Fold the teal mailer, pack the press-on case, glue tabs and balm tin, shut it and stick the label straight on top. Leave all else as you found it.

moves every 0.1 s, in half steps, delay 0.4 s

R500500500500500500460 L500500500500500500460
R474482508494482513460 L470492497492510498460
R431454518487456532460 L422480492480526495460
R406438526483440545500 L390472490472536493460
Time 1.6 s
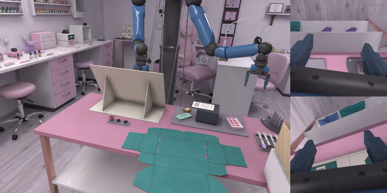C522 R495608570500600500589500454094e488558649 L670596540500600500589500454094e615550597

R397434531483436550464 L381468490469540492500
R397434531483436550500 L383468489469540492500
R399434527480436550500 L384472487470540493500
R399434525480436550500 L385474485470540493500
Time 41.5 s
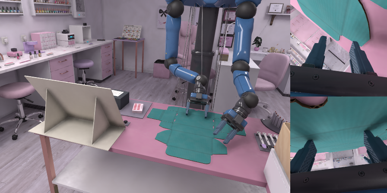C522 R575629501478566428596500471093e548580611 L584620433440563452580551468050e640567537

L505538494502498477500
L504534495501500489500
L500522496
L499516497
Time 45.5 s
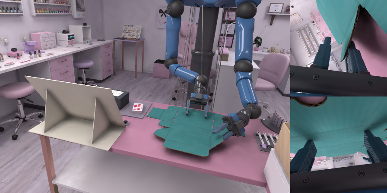C522 R575629500478566428596500471093e548580611 L580620436417532454549580466031e642565533

L485434541463542509500
L495428553456552504500
R493530506 L506436558457556497500
L514448560458556491500
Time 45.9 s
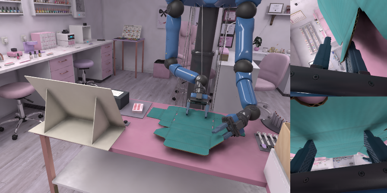C522 R575629500478566428596500471093e548580611 L580619437416529455547580463031e642565532

L519458562455554487491
L522466561453552487500
L523474559453550487500
L524484558452550493500
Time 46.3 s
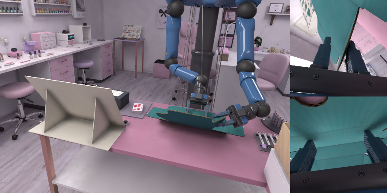C522 R575629500478566428596500471093e548580611 L581604448403518482525562426031e645565532

L525492554451550497500
L525498550450548498500
L523504549449546500491
L522510548447544499500
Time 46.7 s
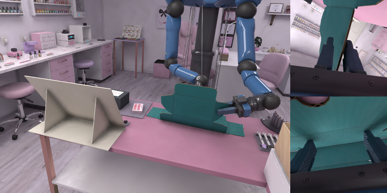C522 R575629500478566428596500471093e548580611 L586597461404526511497529404023e647565532

L520514547445542498497
L518518546446542497500
L517522543444538496500
L515528543443534495500
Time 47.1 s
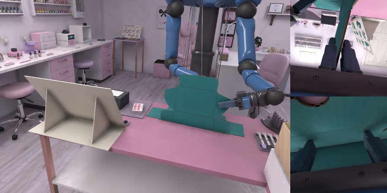C522 R575629500478566428596500471093e548580611 L592597473412535531463491407015e648565532

L516534545441532494500
L514538544439530493500
L513538542443526493500
L508524526464516496500
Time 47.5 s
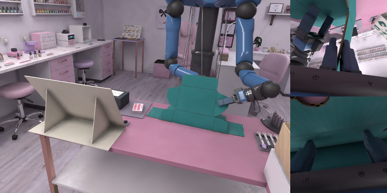C522 R575629500478566428596500471093e548580611 L596601483423553536439457434012e648569539

hold
hold
L499504497
hold
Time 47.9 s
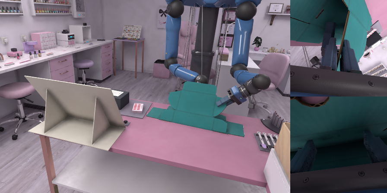C522 R575629500478566428596500471093e548580611 L599608493432569524427438471013e648576555

L498502495507498499517
L495492482529486505500
L493480468552474511500
L491474458562468514500
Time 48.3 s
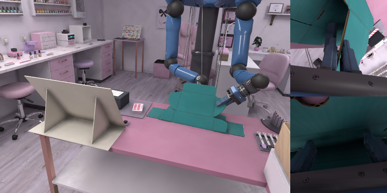C522 R575629500478566428596500471093e548580611 L599608493432570523427438473013e648577558

L490474455562466514500
L488476450562466509500
L485476444563466503500
L482478436563468497500
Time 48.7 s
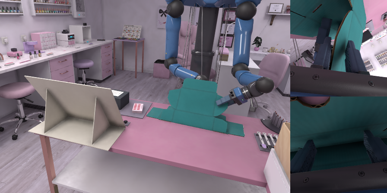C522 R575629501478566428596500471093e548580611 L598605489425558531436444448030e649575552

L482482430566468492500
L490488424562468485500
L500494420555466482500
L528500422544460477500
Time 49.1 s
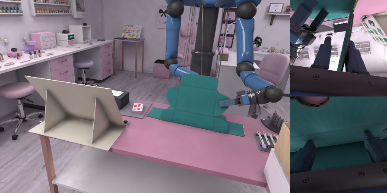C522 R575629501478566428596500471093e548580611 L596599478414538533456475414030e649570540

R494526504508496497460 L551508434528458473520
R492506498510476498460 L554522484494476475500
R488484492512454499460 L545532537463498476500
R490470484509444500500 L539536563450508474500
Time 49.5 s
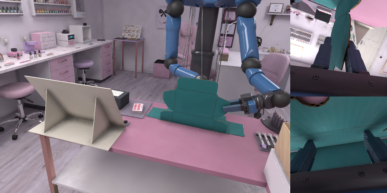C522 R575629500478566428596500471093e548580611 L595596462410535526480521404030e649561526

R495468482504442500460 L536534568448510473500
R498480481502442501473 L532536573454512471500
R501490479502442501500 L521536577461510466500
R502500477504440502500 L510536582467508462500
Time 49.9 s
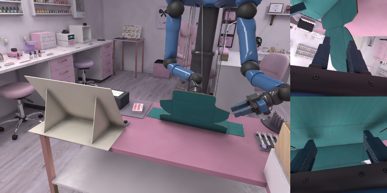C522 R574627499496570429600500494084e547580615 L606602462416553509497512401041e653567534

R501502474501436503500 L494538592476504458500
R501502474501434503500 L481538600482502454500
R501500474502432501500 L472534602486502451500
R500500476504432502500 L463532597492502452500
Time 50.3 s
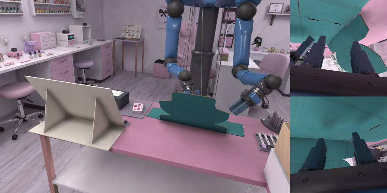C522 R573623495526572436593500538050e548580613 L612609478431572494488480403050e652577558

R500502476503432504500 L446530585499504455500
R502506477501442503500 L433530572506504459500
R500520487502468501500 L427530561513504464500
R499534497502490501500 L432532550515502469500
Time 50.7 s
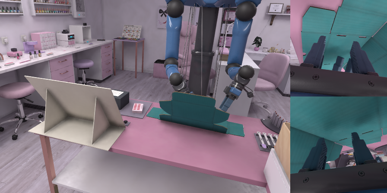C522 R573623489553573457563500578050e547579597 L608617500461590484478473406050e651580583

R499538502 L452538537510502478500
R501530503 L472540522505502489500
R500524504 L489530508
L499520497503500499500
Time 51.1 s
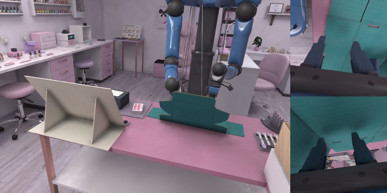C522 R574627485563574478533500594050e544573578 L593623515489599489469486406050e652580583

L500516496
R500524504 L498512495
L497510496
hold
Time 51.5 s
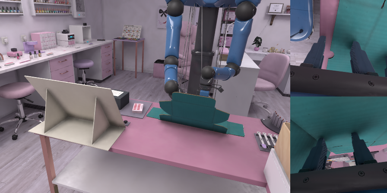C522 R573629485564573477533501594049e544572576 L588630520497600492467491406050e648580579

hold
R501526503 L498508490499502502500
R501528503 L498504486499504502500
L495504482499504502500
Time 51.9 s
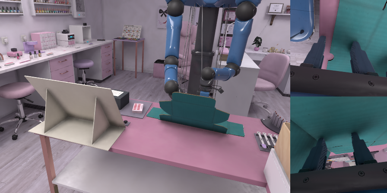C522 R573629485564573477533500594049e544572576 L588631520498600493467492406050e647580578

L495506482
L494506480
L494506480
hold
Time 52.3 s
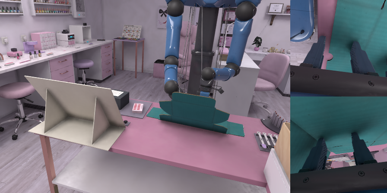C522 R573629485564573477533500594049e544572576 L588631519497600493466493406050e647580578

hold
L496500489
L497492488495500502500
L497482488489500504500
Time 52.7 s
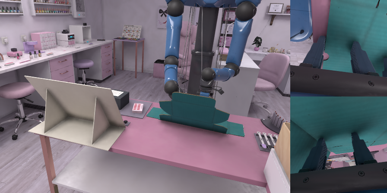C522 R573629485564573477533500594049e544572576 L587631517497600494465493406051e645580576

L496474485486500507500
L494472484481500507500
L493470481476500509500
L491468478472500511500
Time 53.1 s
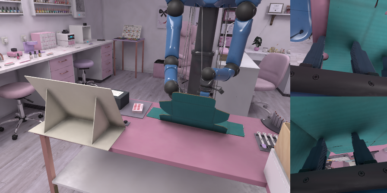C522 R573629485564573477533500594049e544572576 L587630517497600492465492407051e646580576

L491468473470500512500
L489470468472500511500
L487474463478500509500
L487484463
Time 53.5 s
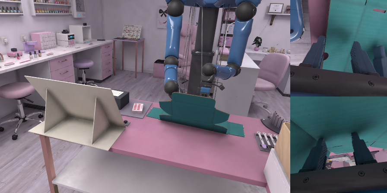C522 R573629485564573477534500594049e544572576 L587624516492597479466477409052e649580580

L485490457501500503500
L484496455513500510500
L483500452520500523500
L486506451525502536500
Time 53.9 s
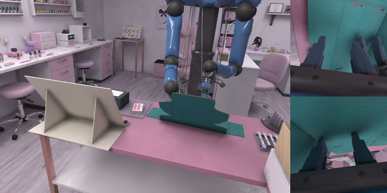C522 R573629485564573477534500594049e544572576 L585618510485591462468459414050e653580583

L486508449525502545500
L486516449517500539500
L487524454509500527500
L491518473505500513500
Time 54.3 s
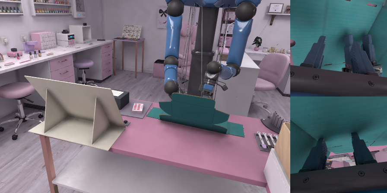C522 R573629485564573477534500594049e544572576 L581617501474592472473465410050e647580577

L496506489
hold
hold
L511504532500504476500
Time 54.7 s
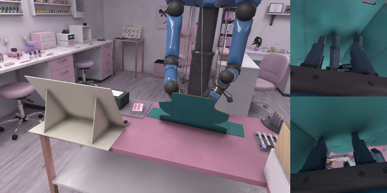C522 R573629485564573477534500594049e544572576 L579621491451585483480470407050e645579571

L523502568502508454500
L529504583504506449500
L530510581507504452500
L527520573509504462500
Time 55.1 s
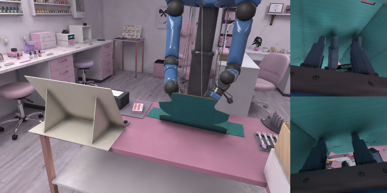C522 R573629485564573477534500594049e544572576 L579621492452586483480470407050e645579571

L524528562509504471500
L518536542508502479500
L509540522506500487500
L503532508
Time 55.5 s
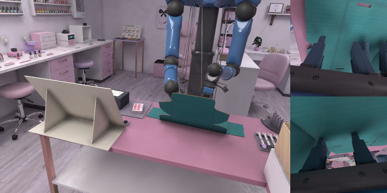C522 R573629485564573477534500594049e544572576 L585622510485598487466482407050e646580575

L500520500
L499514497
L500512496
L500510496
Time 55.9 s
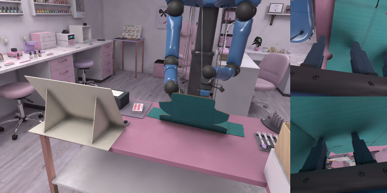C522 R573629485564573477534500594049e544572576 L588629519497600492464491407050e647580578

hold
hold
L497506492
L497504488
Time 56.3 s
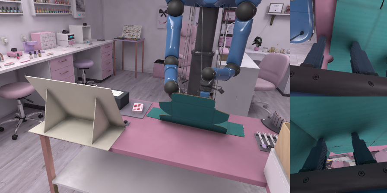C522 R573629485564573477534500594049e544572576 L589631519497600492464491407050e647580578

L494504484
L494504484
L494504484
L496504485
L495506487
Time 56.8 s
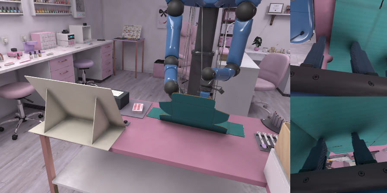C522 R573629485564573477534500594049e544572576 L588631518497600492464492407050e647580578

L494506484
hold
L494504484
L496498485495498502500
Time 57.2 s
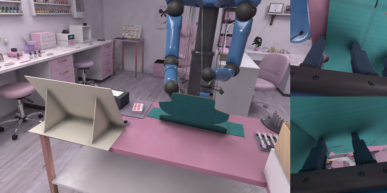C522 R573629485564573477534500594049e544572576 L588631516497600493464492407051e645580576

L494490484489498504500
L494482484484500506500
L493476483479500508500
L493474481475500510500
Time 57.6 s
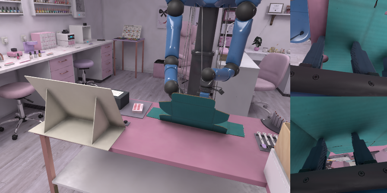C522 R573629485564573477534501594049e544572576 L588631516498600493464493407052e645580576

L492472479472500511500
L491470476472500511500
L489470472473500509500
L487472467478500509500
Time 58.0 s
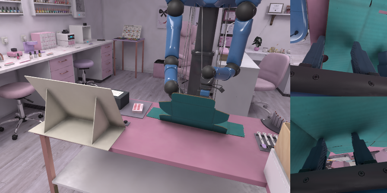C522 R573629485564573477534500594049e544572576 L587628516495599485465484408052e648580579

L485476462483500507500
L483482457492500503500
L483488452503500504500
L482494449512500512500
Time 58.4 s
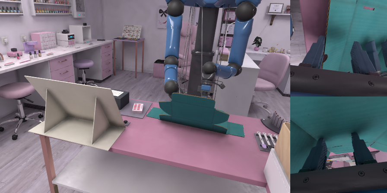C522 R573629485564573477534501594049e544572576 L587621514488594467466465413051e653580583

L483498448519500525500
L485504448522502537500
L486510447522502546500
L486518447517500539500
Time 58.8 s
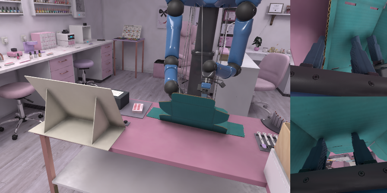C522 R573629485564573477534500594049e544572576 L584617506485592463467460414050e650580580

L486524451509498524500
L489518468503500512500
hold
hold
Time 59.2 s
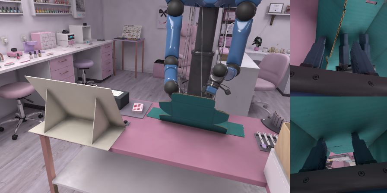C522 R573629485564573477534500594049e544572576 L580618497461590479475468409050e646580574

hold
hold
hold
hold
